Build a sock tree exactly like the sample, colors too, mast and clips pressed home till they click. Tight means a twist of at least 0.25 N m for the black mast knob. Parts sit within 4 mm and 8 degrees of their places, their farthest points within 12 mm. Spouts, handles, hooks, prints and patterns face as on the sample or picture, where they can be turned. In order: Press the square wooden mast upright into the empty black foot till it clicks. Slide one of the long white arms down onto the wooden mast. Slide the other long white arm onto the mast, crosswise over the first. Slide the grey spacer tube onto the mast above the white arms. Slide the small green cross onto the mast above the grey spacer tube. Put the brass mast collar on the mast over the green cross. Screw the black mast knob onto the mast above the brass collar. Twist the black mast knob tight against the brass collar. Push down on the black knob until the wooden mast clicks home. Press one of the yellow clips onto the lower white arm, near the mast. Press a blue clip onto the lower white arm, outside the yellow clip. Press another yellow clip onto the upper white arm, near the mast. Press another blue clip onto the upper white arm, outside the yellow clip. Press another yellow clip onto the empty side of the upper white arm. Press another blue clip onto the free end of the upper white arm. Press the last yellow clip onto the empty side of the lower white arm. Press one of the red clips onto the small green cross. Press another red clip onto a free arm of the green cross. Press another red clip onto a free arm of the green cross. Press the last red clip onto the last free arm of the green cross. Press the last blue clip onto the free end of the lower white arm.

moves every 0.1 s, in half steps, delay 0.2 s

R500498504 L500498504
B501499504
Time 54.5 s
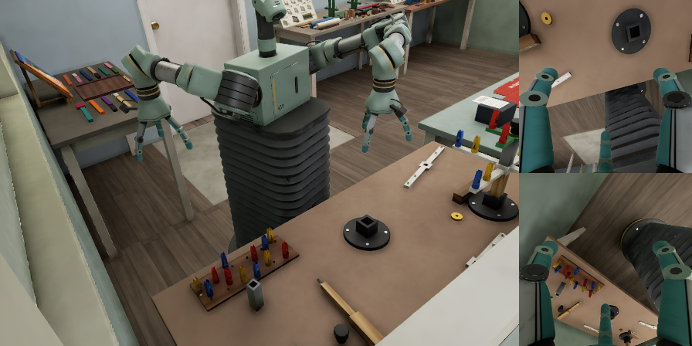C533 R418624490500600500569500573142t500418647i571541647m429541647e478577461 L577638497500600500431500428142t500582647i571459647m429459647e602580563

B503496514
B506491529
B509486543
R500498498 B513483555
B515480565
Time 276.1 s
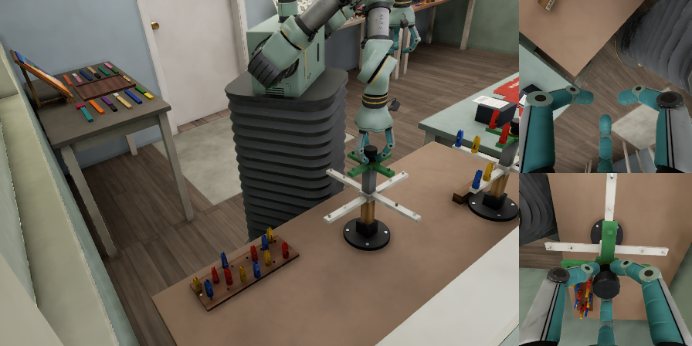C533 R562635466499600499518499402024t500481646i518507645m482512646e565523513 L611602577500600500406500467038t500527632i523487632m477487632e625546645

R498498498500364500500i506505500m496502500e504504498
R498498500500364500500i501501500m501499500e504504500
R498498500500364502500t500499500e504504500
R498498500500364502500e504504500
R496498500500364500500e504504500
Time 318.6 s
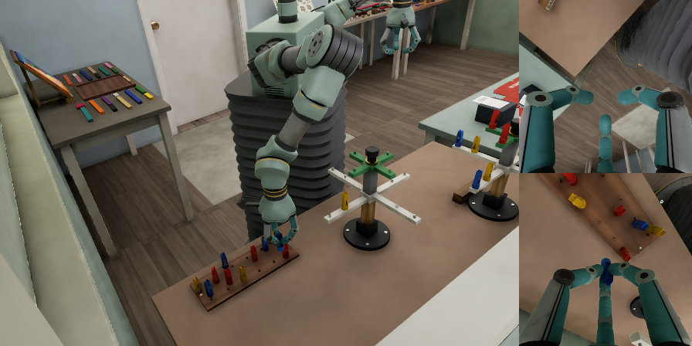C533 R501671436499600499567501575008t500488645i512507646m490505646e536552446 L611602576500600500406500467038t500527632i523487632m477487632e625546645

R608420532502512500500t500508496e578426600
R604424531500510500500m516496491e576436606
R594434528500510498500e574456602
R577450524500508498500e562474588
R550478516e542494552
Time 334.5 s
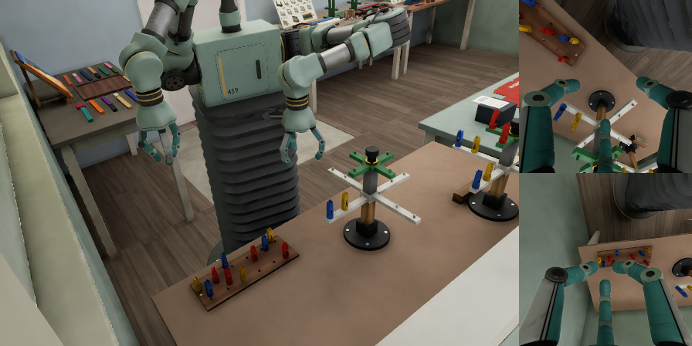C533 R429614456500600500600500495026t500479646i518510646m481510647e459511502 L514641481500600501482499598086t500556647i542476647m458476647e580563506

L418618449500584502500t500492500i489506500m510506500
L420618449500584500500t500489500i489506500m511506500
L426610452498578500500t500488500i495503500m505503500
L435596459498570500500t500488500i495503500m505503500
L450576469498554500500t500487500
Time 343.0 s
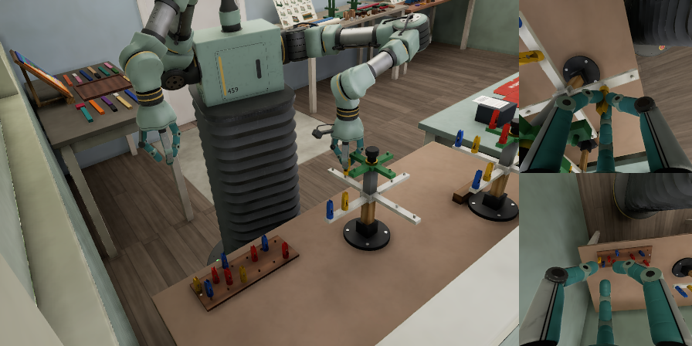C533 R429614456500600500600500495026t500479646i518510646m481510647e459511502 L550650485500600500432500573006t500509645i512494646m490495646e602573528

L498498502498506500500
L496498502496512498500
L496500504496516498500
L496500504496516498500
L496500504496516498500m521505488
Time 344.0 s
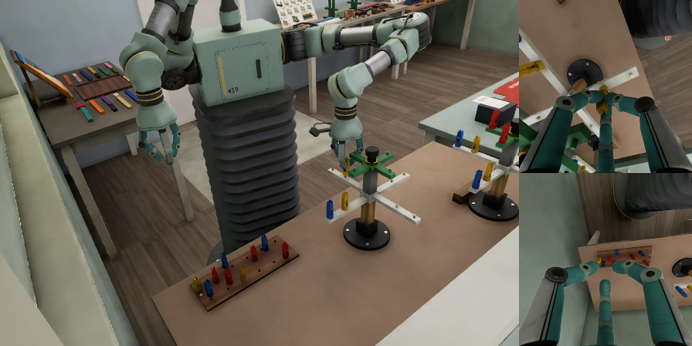C533 R429614456500600500600500495026t500479646i518510646m481510647e459511502 L550651485502600496444504583006t500509645i512494645m490495646e602572528

hold
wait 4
L496500502500504500500
L496500502500506500500i482503491
L496502502500506500500
L498502500
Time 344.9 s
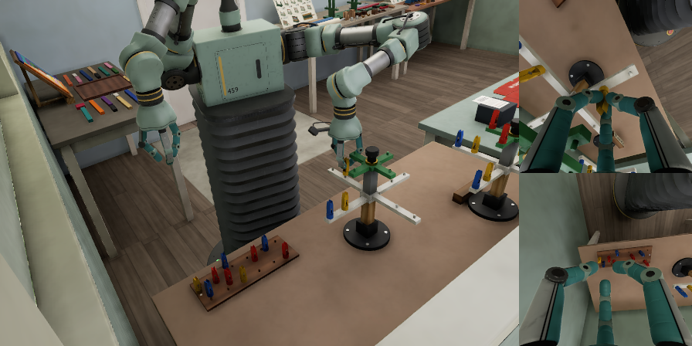C533 R429614456500600500600500495026t500479646i518510646m481510647e459511502 L549651485502600495449505586006t500509645i512494645m490495646e602572528

L498504500
L498506500m522505487
L496506502
L496506502
hold
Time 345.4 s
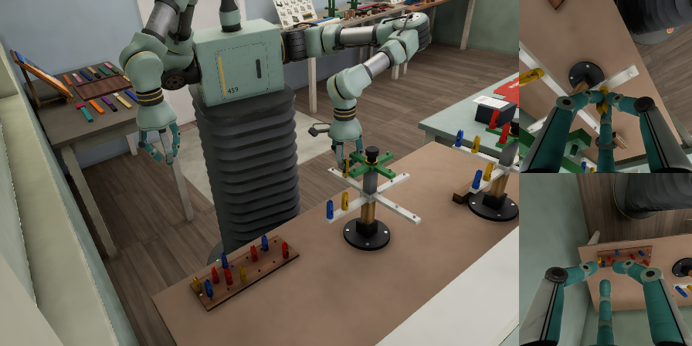C533 R429614456500600500600500495026t500479646i518510646m481510647e459511502 L549652485502600495451505587006t500509645i511494645m490495646e602573528

L498500502
hold
hold
L498508500
L496518500t499497499
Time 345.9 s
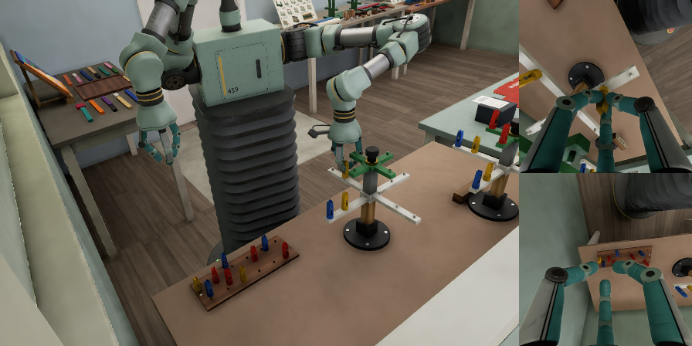C533 R429614456500600500600500495026t500479646i518510646m481510647e459511502 L549653485502600495451505587006t500509645i512494645m490495646e602574528

L496526500
L496528502t499496498i481503490m520503489
L498530502t499494497i479504489m521504488
L498522500t500488493i482510489m519508489
Li482510488m520508488
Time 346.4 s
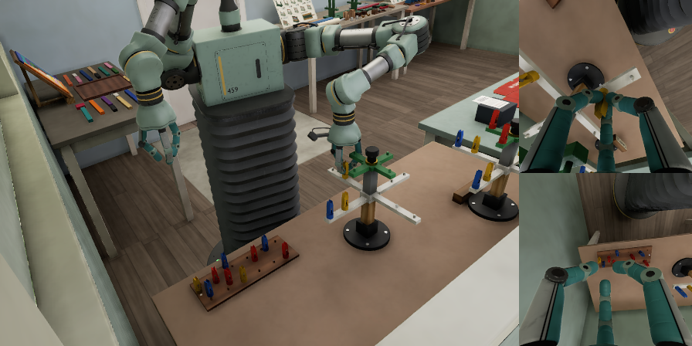C533 R429614456500600500600500495026t500479646i518510646m481510647e459511502 L549656485502600495451506587005t500508645i511494645m490497644e602576527

Lt500489493
Lm520506489
Li482509489
hold
hold
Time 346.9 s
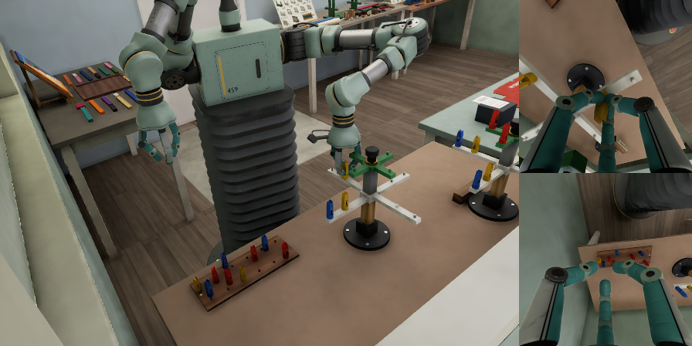C533 R429614456500600500600500495026t500479646i518510646m481510647e459511502 L549657485502600495451506587003t500507643i511495644m490500644e602576526

L500520500
L500526502
L500530502
L502532502
L502532502
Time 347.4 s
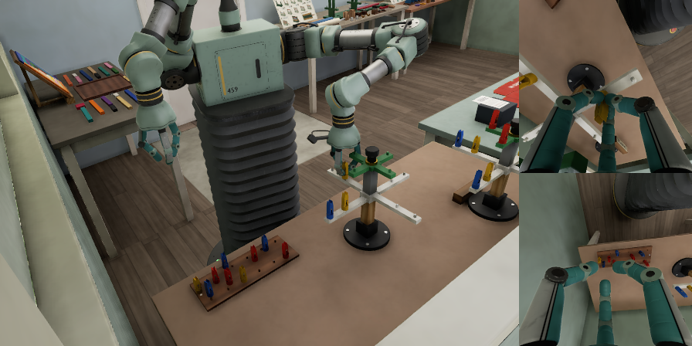C533 R429614456500600500600500495026t500479646i518510646m481510647e459511502 L548657485502600494451506587003t500507643i511495644m490501643e602577526

hold
hold
L502520502
L502512504
L502502504
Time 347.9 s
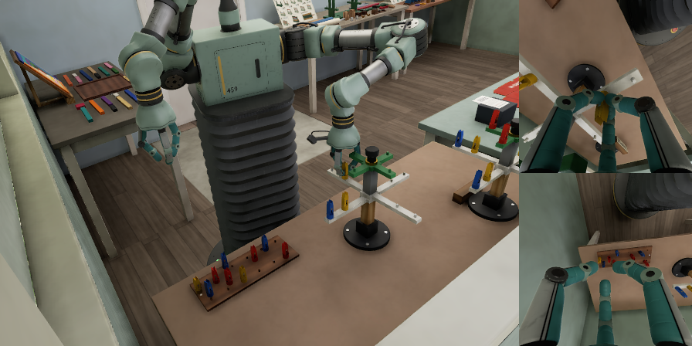C533 R429614456500600500600500495026t500479646i518510646m481510647e459511501 L548658485502600494451506587003t500507643i510496643m490501643e602577526

L502494504
L502484504
L502478504
L502478504
hold
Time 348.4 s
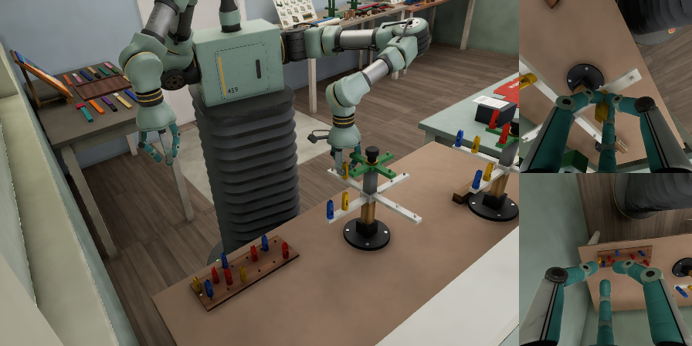C533 R429615456500600500600500495026t500479646i518510646m481510647e459511502 L549657485502600495451505587004t500508644i511495645m490501644e602576527

Li479510486
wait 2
L500484500t500492495i483509489m513504492
Lt500497499i494503497m505501498
L500482500t500501500i501500500m499500500
L500482502t500502500i502498500m498498500
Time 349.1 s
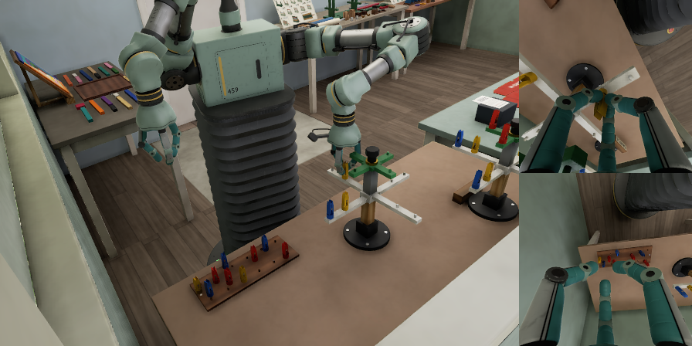C533 R429614456500600500600500495026t500479646i518510646m481510647e459510502 L549656485502600496451505587004t500507644i513494646m491501644e602575527

L498472502t500503500i502498500m497497500
L495462507t500504500i503497500m497497500
L487450508500494500500t500514501i510493500m488490502
L475446511500488500500t500514502i509493500m489489502
L455458511500478500500t500511502i505496500m491490502
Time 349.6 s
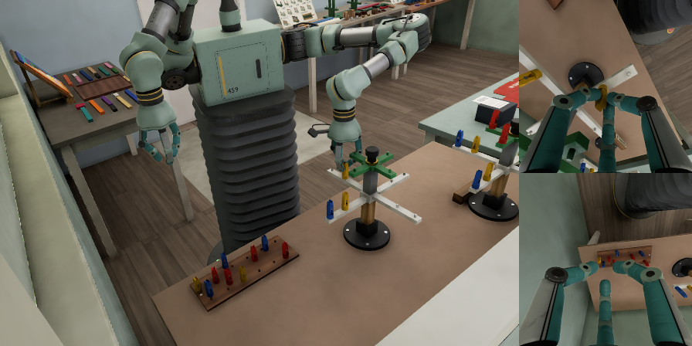C533 R429614456500600500600500495026t500479646i518510646m481510647e459511502 L549652486502600495451505587011t500511644i516493646m488499644e602573528

L433476512500468502500t500505501
L410506508500452502500t500503500
L392528506500438504500m499498500
L385546501502426504500t500501500
L383554495502422504500
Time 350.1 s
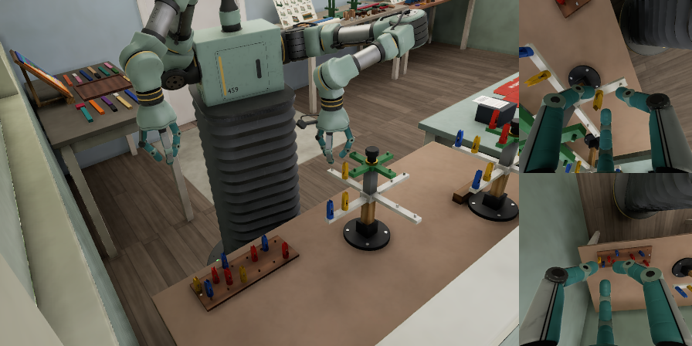C533 R429614456500600500600500495026t500479646i518510646m481510647e459511502 L539645487502600495436505577036t500526646i524487646m478488646e598570522

L388558484502422504500
L392560474500422504500
L401560461502422504500
L406560450502424504500
L412558435502424504500
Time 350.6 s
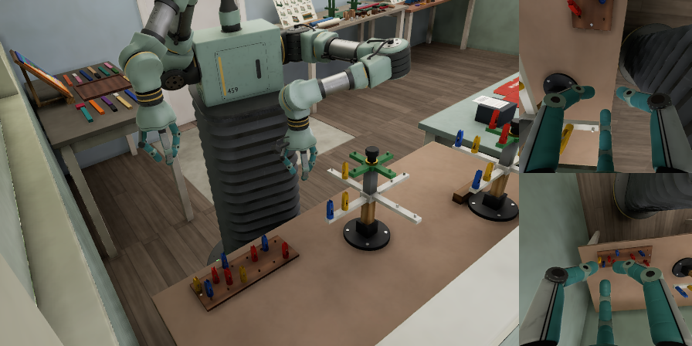C533 R429615456500600500600500495026t500479646i518510646m481510647e459511502 L513658484501600498403502526038t500527646i524487646m477486646e577587500

L415560425500426502500
L418562415498430502500
L419562410498434500500
L430558417498442500500
L442550430498450500500
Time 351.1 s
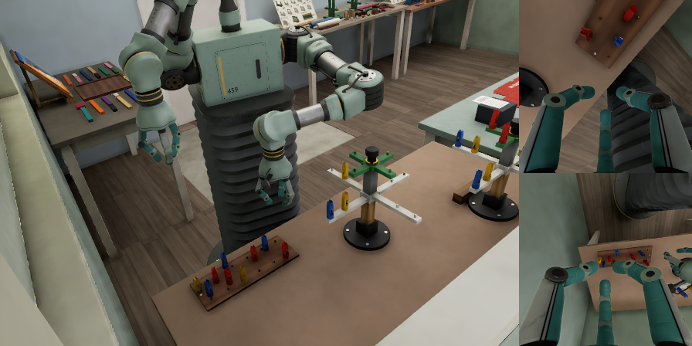C533 R429615456500600500600500495026t500479646i518510646m481510647e459511502 L496670470500600501403500476038t500527646i524487646m477486646e561599492

L463540454498466500500e441544495
L479530474498480500500
L493518491
hold
hold
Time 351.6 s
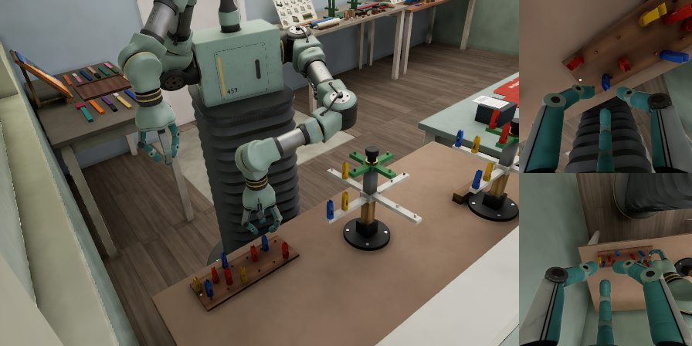C533 R429615456500600500600500495026t500479646i518510646m481510647e459511502 L484681456500600501416501445038t500527646i524487646m477486646e545610489

hold
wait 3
L502496504
L504496504
hold
L502498502
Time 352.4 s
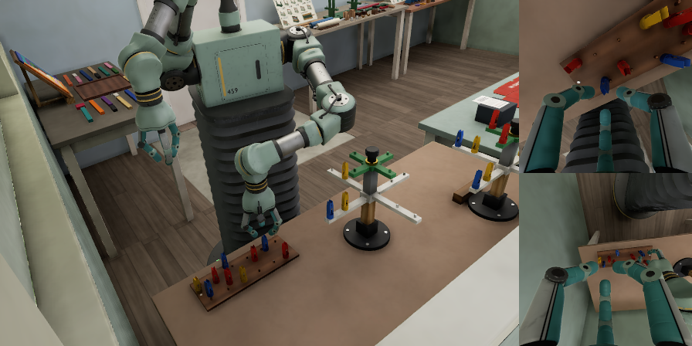C533 R429615456500600500600500495026t500479646i518510646m481510647e459511502 L484682456500600500417500444038t500527646i524487646m477486646e544611489

hold
hold
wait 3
L500516504500502500500t500496500i496502500m504502500
L500536504498504500500
L502552504t500496500i496502500m504502500
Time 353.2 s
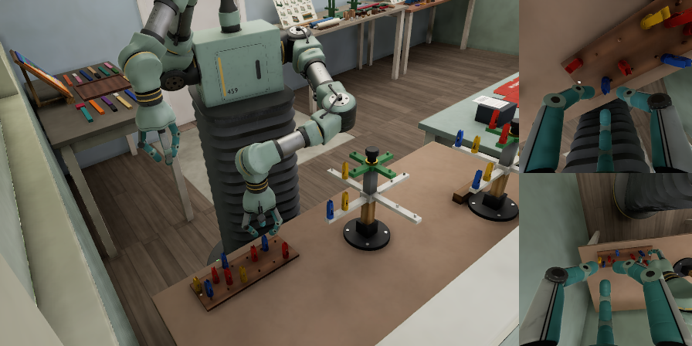C533 R429615456500600500600500495026t500479646i518510646m481510647e459511502 L484682456500600500417500444038t500527646i524487646m477487646e545611489

L502550502t500496500i496502500m504503500
L502538502t500496500i496502500m504503500
L500528502t500496500i496502500m504503500
Lt500496500i496502500m504502500
Lt500496500i496502500m504502500
